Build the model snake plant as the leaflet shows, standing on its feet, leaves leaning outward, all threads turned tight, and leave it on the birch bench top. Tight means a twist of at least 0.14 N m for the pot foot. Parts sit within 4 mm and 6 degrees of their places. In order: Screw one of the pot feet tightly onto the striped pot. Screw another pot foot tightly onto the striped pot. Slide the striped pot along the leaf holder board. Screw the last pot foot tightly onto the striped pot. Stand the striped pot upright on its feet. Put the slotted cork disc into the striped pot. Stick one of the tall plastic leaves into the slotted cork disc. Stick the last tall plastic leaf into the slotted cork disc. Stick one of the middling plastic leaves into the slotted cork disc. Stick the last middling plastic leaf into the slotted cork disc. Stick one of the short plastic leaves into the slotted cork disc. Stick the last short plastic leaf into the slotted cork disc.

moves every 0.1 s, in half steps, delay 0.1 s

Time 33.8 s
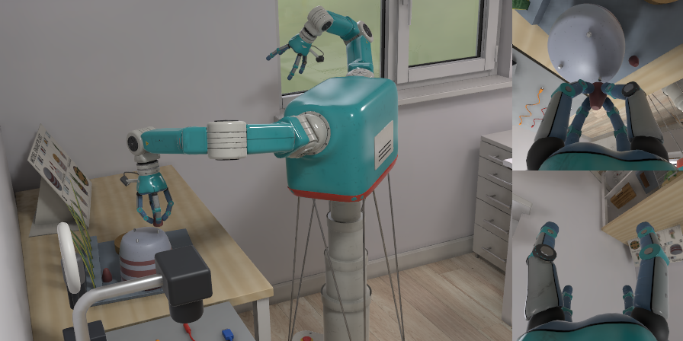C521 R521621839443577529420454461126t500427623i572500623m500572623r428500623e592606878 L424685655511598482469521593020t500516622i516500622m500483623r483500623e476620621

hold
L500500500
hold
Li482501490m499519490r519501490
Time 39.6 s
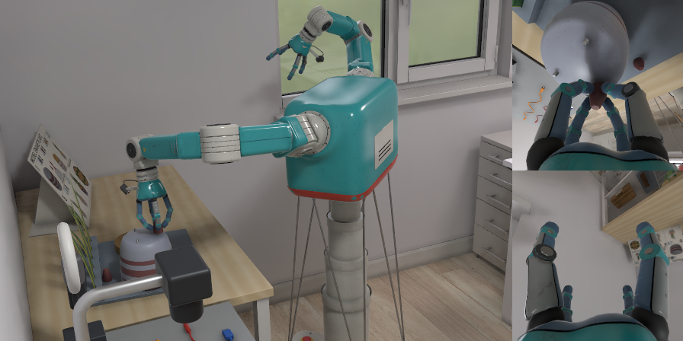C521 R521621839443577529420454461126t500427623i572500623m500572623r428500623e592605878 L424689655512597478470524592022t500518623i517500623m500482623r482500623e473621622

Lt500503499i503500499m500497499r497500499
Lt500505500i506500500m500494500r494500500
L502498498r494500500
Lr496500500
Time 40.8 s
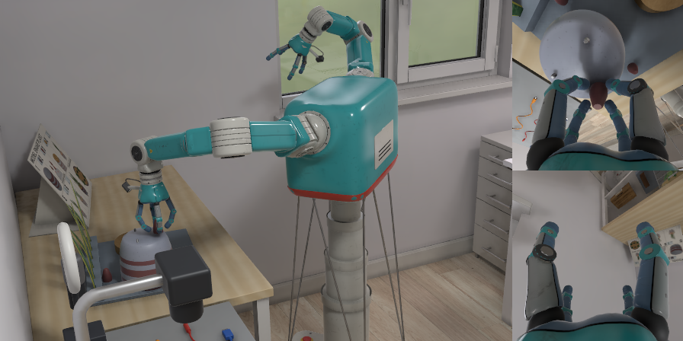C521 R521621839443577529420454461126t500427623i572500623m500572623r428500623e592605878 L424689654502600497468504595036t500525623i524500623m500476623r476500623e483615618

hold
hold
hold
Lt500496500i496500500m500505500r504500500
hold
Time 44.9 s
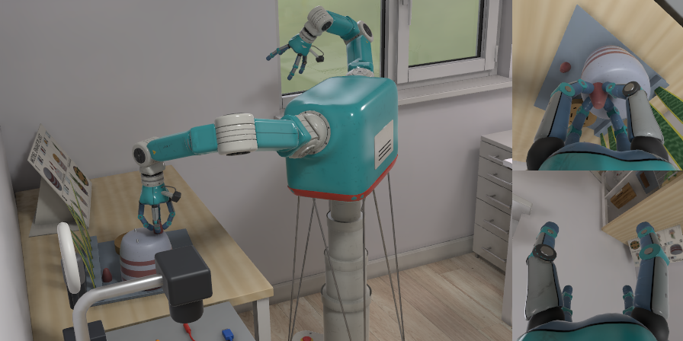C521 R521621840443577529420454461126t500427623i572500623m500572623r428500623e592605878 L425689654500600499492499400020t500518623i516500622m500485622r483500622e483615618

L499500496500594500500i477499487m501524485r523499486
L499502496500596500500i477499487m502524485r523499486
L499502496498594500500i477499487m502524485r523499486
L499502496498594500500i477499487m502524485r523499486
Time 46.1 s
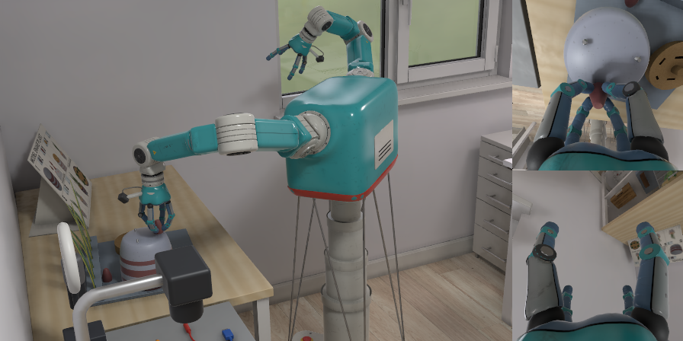C521 R521621839443577529420454461126t500427623i572500623m500572623r428500623e592605878 L425690654501600500403501524020t500518623i516500622m500485622r483500622e483615617

Li478499487m502524485r523499486
L500498500500500500500i478499487m502524485r523499486
Li478499487m502524485r523499486
Lt500482489i478499487m502524485r523499486
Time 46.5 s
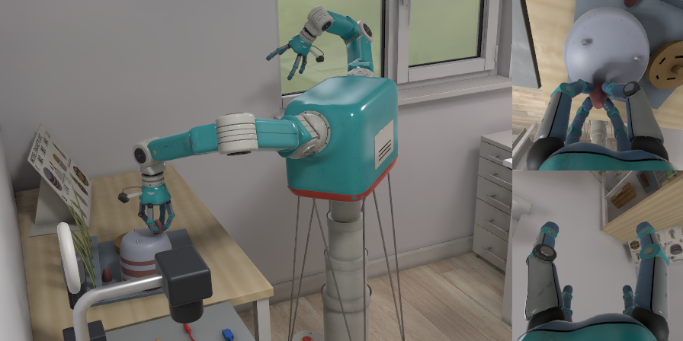C521 R521621839443577529420454461126t500427623i572500623m500572623r428500623e592605878 L425690654500600499403501524020t500518622i516500622m500485622r483500622e483615617

Li478499487m502524485r523499486
Li478499487m502524485r523499486
Lt500490495i487499494m501514493r514499494
Lt500499500i499500500m500502500r501500500
Lt500501500i501500500m500499500r499500500
Lt500502500i502500500m500498500r498500500
Lt500503499i503500499m500497499r497500499
Lt500502500
Lt500501500
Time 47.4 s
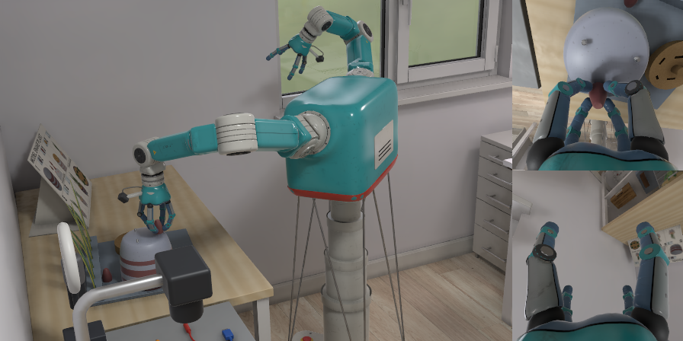C521 R521621839443577529420454461126t500427623i572500623m500572623r428500623e592605878 L425690654500600499403501524028t500522623i520500622m500481622r479500622e483615617

Lm500498500
L500498500500492500500i502500501m500497501r499500501
L496496501500478500500t500501500r499500501
L494496503500454500500
L496496503500422502500
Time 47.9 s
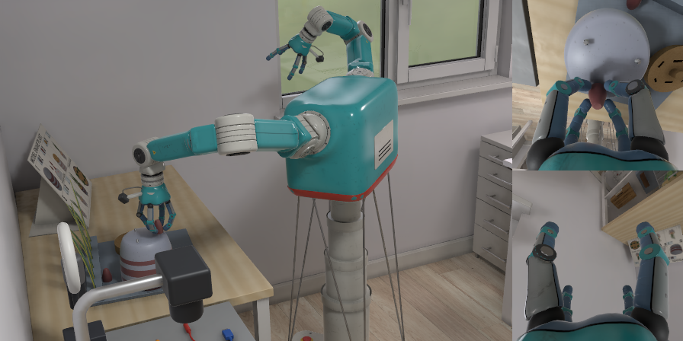C521 R521621839443577529420454461126t500427623i572500623m500572623r428500623e592605878 L424689654501600499401501512031t500522623i522500623m500478623r478500623e483615618

L500498500500400502500i501500500
L500498498502394502500
L500498500502392500500
L502496500500392500500
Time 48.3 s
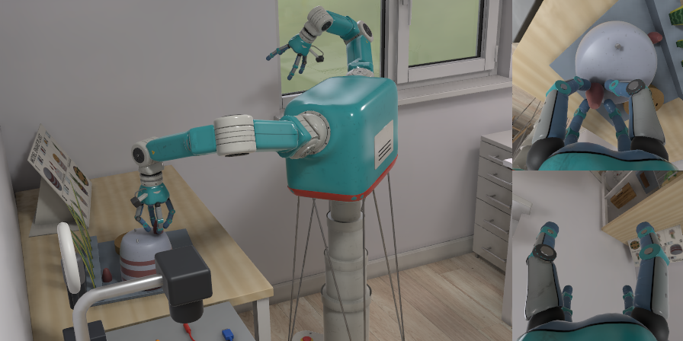C521 R521621839443577529420454461126t500427623i572500623m500572623r428500623e592605878 L423689654500600499419500442032t500523623i523500623m500477623r478500623e483615618

L502498500500392500500
L500498500500394502500
L500498500502392502500
L502498500502392500500
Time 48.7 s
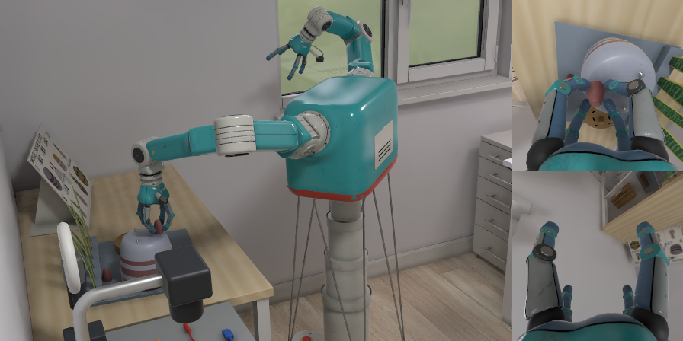C521 R521621839443577529420454461126t500427623i572500623m500572623r428500623e592605878 L423689655500600499486499401032t500523623i523500623m500477623r478500623e483616618

L500498500502392500500i499500500
L500498500500392500500
L500496498500392500500
L502496498500392502500
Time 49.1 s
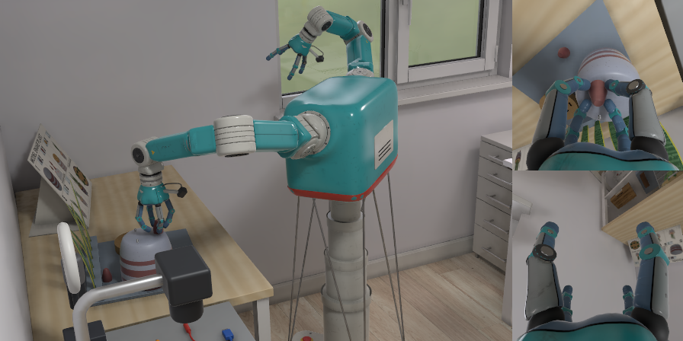C521 R521621839443577529420454461126t500427623i572500623m500572623r428500623e592605878 L423689655501600499563499422033t500523623i523500623m500477623r478500623e482616618

L502498500500392502500
L500498500502392502500
L500498500502392500500
L500498500502392500500
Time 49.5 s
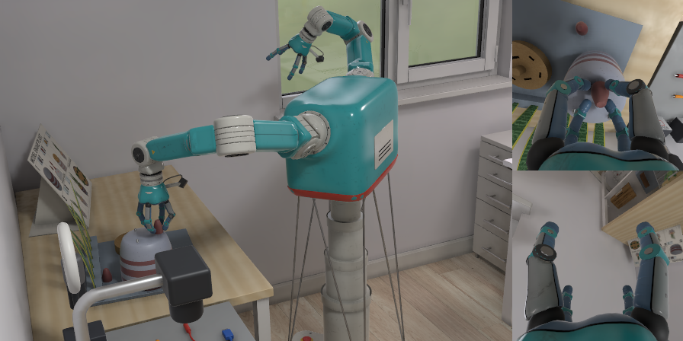C521 R521621839443577529420454461126t500427623i572500623m500572623r428500623e592605878 L423689655500600499600500492033t500523623i523500623m500477623r478500623e482616618

L502498500500392502500
L502498498500392502500
L500498498502392500500
L500498500502392500500
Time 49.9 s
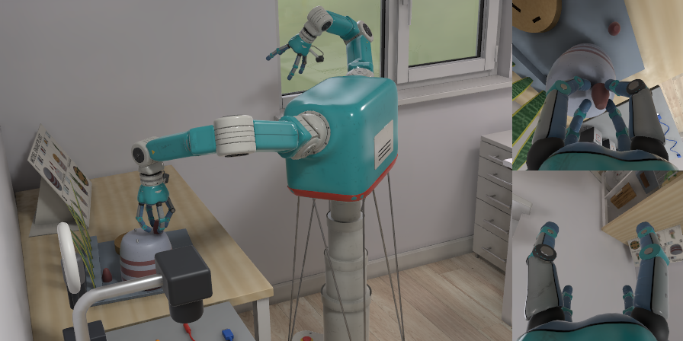C521 R521621839443577529420454461126t500427623i572500623m500572623r428500623e592605878 L424689654500600499574500567033t500523623i523500623m500477623r477500623e483616618

L502498500500392502500
L502498500500392502500
L500496500502392502500
L500498500502392500500
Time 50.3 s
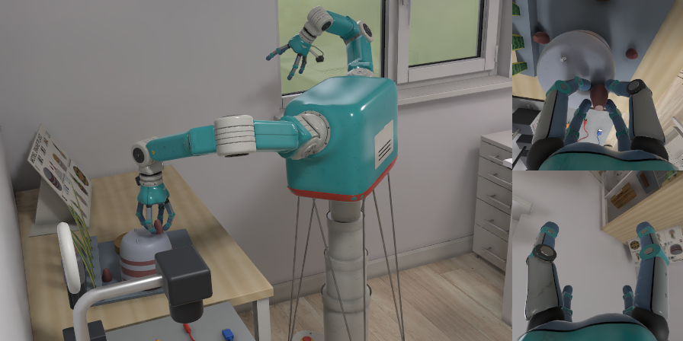C521 R521621839443577529420454461126t500427623i572500623m500572623r428500623e592605878 L424689655500600499502501600033t500523623i523500623m500477623r477500623e483616618

L500498500500412500500
L500498500500454500500
hold
hold
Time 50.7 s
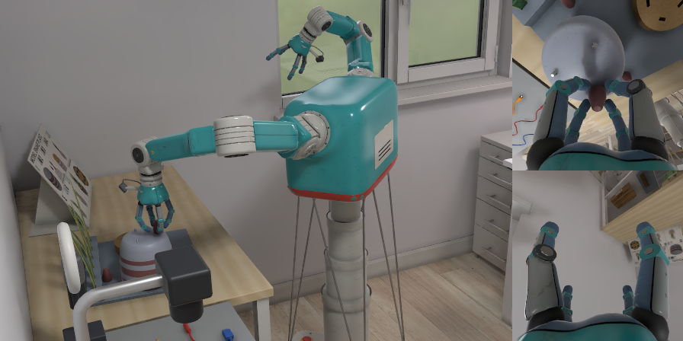C521 R521621839443577529420454461126t500427623i572500623m500572623r428500623e592605878 L423689655501600499453501588033t500523623i523500623m500477623r477500623e482616618

Lt500498500i497500500r504500500
Lt500496500i495500500r505500500
Lr505500500
Lt500496500i495500500r500500499
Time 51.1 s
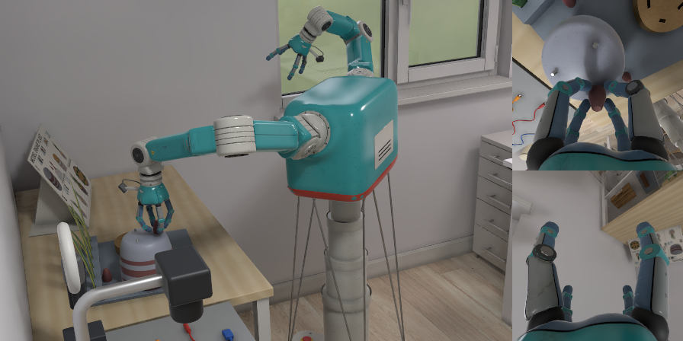C521 R521621839443577529420454461126t500427623i572500623m500572623r428500623e592605878 L423689655501600499453501588030t500520623i519500623m500477623r479500624e482616618

Lt500496500i495500500
Lt500496500i495500500
Lt500496500i495500500
Lt500496501i500500499
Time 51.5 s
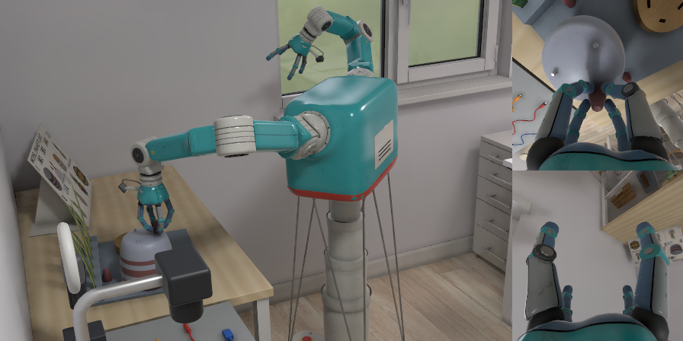C521 R521621839443577529420454461126t500427623i572500623m500572623r428500623e592605878 L423689655500600499453501588025t500515623i515500624m500477623r478500623e482616618

hold
L502500500t500495497i489500495m500510496r510500496
Lt500489492i479500489m500519491r519500491
L502502498m500520491
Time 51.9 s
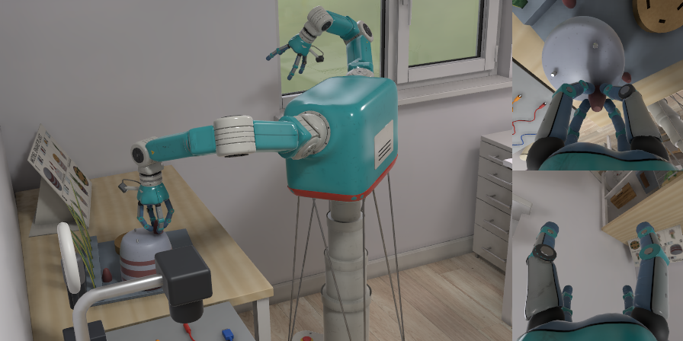C521 R521621839443577529420454461126t500427623i572500623m500572623r428500623e592605878 L423690655500600499453501588021t500513622i513500622m500478623r480500622e482616618

Lt500489493m500520490r518500491
L504502499t500488493i480500488m500522488r521500489
L504502499500504500500t500487492i478500486m500524487r523500487
L504502499500534500500t500486492i477500486m500525487r524500487
L504502499498572498500
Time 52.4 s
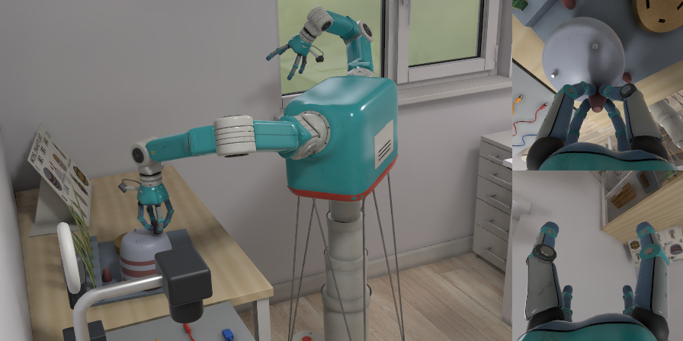C521 R521621839443577529420454461126t500427623i572500623m500572623r428500623e592605878 L423690655500600500462500593019t500512621i512500622m500480622r480500622e482616618

L504502499498590498500
L502502496500594498500
L503502494500596500500
L501502494498596500500
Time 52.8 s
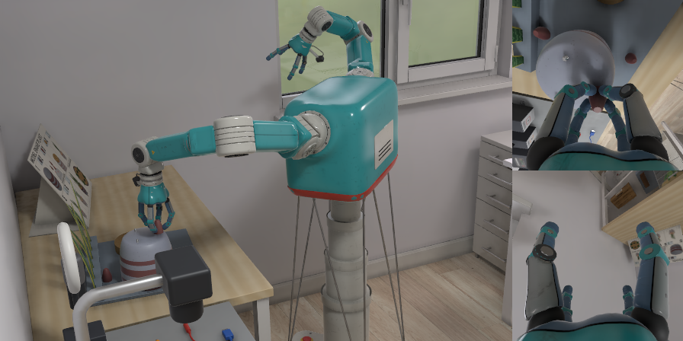C521 R521621840443577529420454461126t500427623i572500623m500572623r428500623e592605878 L424690655500600500530500595019t500512621i512500622m500480622r480500622e483616618

L499504494498594500500
L497504496500594500500
L497502496500596500500
L495502495498596500500
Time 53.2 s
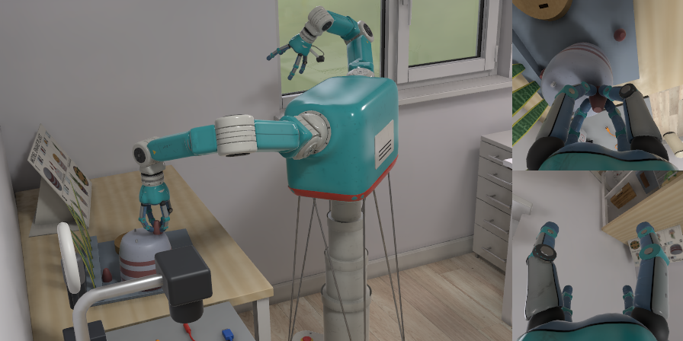C521 R521621839442577529420454461126t500427623i572500623m500572623r428500623e592605878 L424690655500600500585500553018t500512621i511500622m500480622r479500622e483616618

L494500497498596500500t500487492i479499487m499524487r526499486
L494500499500596498500i479499487m499524487r525499486
L496502499500596498500i479499487m499524487r526499485
L496502501500594500500i479499487m499524487r526499485
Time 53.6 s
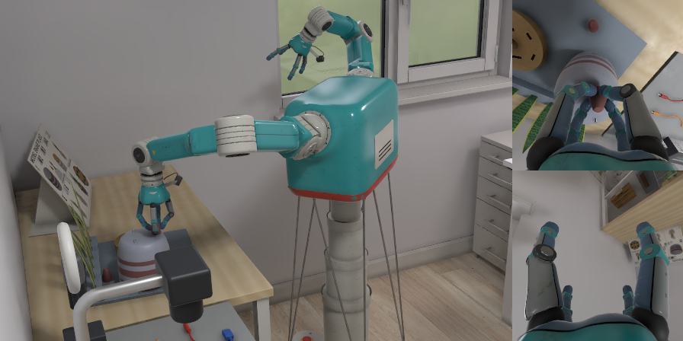C521 R521621839443577529420454461126t500427623i572500623m500572623r428500623e592605878 L424690654501600499599499485018t500512621i511500622m500480622r479500622e483616618

L496502501500594500500i480499487m499524487r525499485
L496502501500596500500i480499487m498524487r526499485
L498500502500596500500i480499488m498524487r526499485
L498500504500596500500i480499488m498524487r526499485
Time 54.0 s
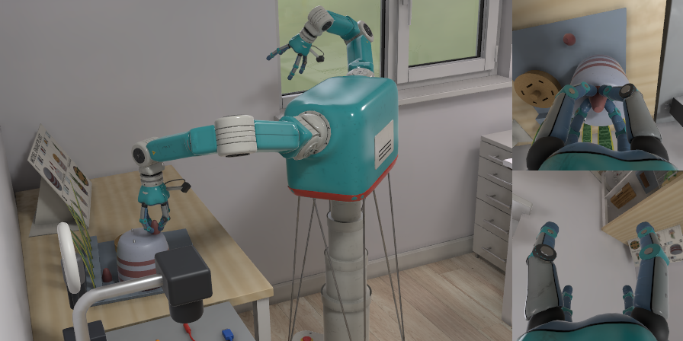C521 R521621839443577529420454461126t500427623i572500623m500572623r428500623e592605878 L424689654500600499566499425018t500512621i511500622m500480622r479500622e483616618

L498502504500596500500i480499488m498524487r526499485
L498502504500596500500i480499488m498524487r526499485
L497502506498596500500i480499488m498524487r526499485
L499500506498596500500i480499488m498524487r526499485
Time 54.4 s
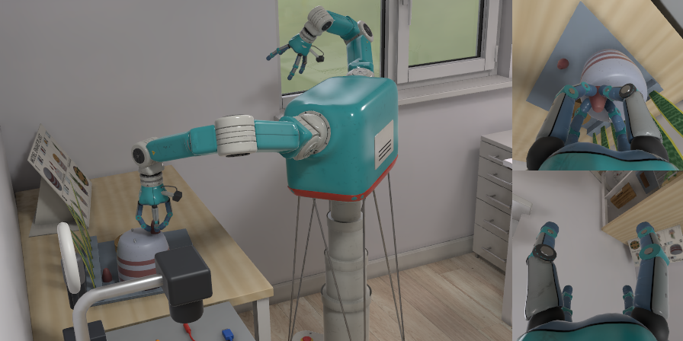C521 R521621839443577529420454461126t500427623i572500623m500572623r428500623e592605878 L424690654500600499501499400018t500512621i511500622m500480622r479500622e483616618

L499502506500596498500t499487492i480499488m497524487r526499484
L501502504500596498500t499487492i480499488m497524487r527499484
L501502504500596500500t499487492i480498488m497524487r527499484
L503502504500596500500t499487492i481498488m497524487r527499484
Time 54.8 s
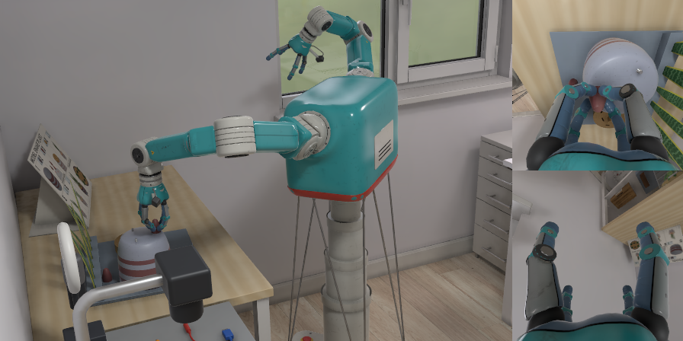C521 R521621839443577529420454461126t500427623i572500623m500572623r428500623e592605878 L423689654500600499436499423018t500511621i511500622m500480622r479500622e483616618

L503502504500596498500i481498489m497524487r526498485
L506502503500596498500i481498489m497524487r526498485
L506502503500596498500t499487492i481498489m497524487r527498484
L506502501498596498500t499487493i481498489m497524487r527498484
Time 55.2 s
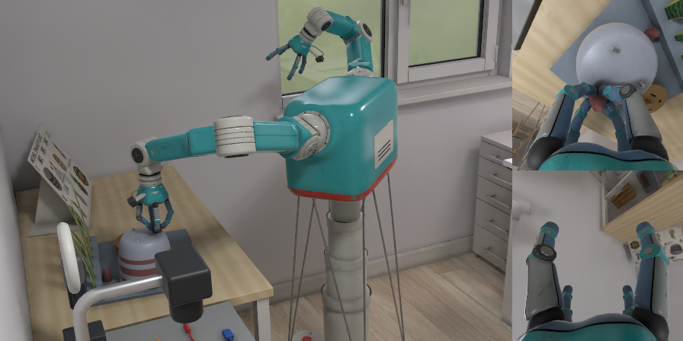C521 R521621839443577529420455461126t500427623i572500623m500572623r428500623e592605878 L423689655500600500401500484018t500511621i511500622m500480622r479500622e482616618

L504500501498586500500t499488493i481498489m496524487r527498484
L504500499500552500500t499488493i481498489m496524487r526498485
Lt499488492i481498489m496524486r527498483
Lt499488492i481498489m496524486r527498483
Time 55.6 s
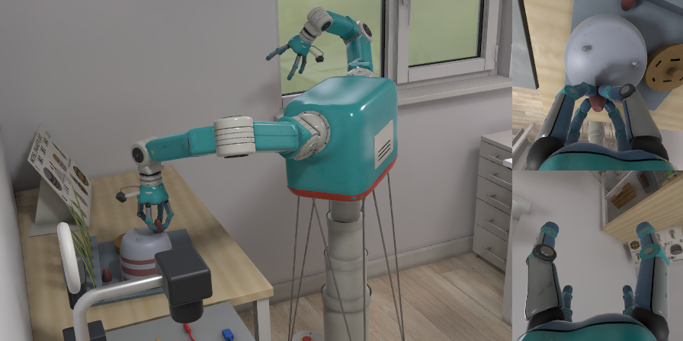C521 R521621839443577529420454461126t500427623i572500623m500572623r428500623e592605878 L423689655500600499403500524018t500511621i511500622m500480622r479500622e482616618

Lt499488492i482498489m496524486r527498483
L502498498t499488492i482498489m496524486r527498483
Lt499488493i482498490m496524487r527498484
Lt499488493i482498490m496524486r528498483
Lt499488493i482498490m496524486r528498483
Lt499488493i482498489m496524486r528498482
Lt499488493i482498490m496524486r528498483
Lt499488493i482498490m496525486r528498483
Lt499488493i482498490m496525486r528498483
Lt499489494i484498491m498522488r526498485
Lt500495497i492499496m498511495r512499494
Lt500501500i501500500m500499500r499500500
Lt500502500i502500500m500498500r498500500
L502498500t500503500i503500500m500498500r498500500
Lt500503500i503500500m500497500r498500500
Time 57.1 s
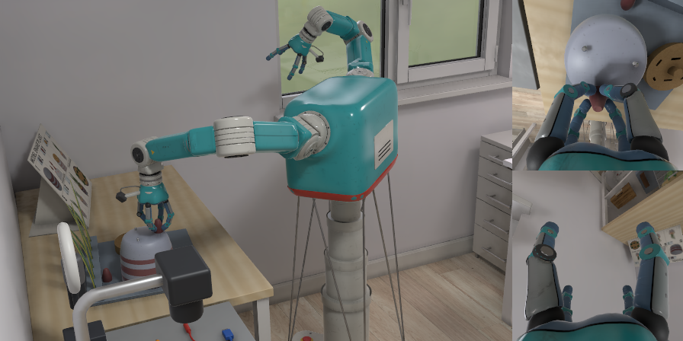C521 R521621839443577529420454461126t500427623i572500623m500572623r428500623e592605878 L423689655500600499403500524023t500514622i513500622m500478622r476500623e482616618

Li503500500
Lm500499500
Lt500503500i505500500m500502500r501500500
L502498498500490500500t500504501i506500501m500503500r502500500
L507498495500474500500t500505501r503500500
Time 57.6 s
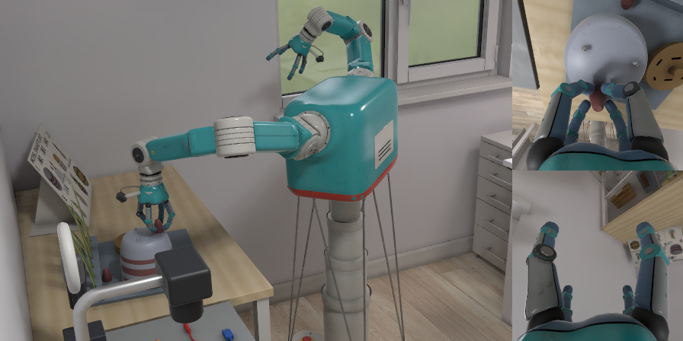C521 R521621839443577529420454461126t500427623i572500623m500572623r428500623e592605878 L423689655500600499403500523027t500517622i517500622m500477622r476500623e482616618

L509498495500444500500i504500501m500501501r502500500
L506498497500414500500
L502498498500398502500i501500500r503500499
L500498500500394502500
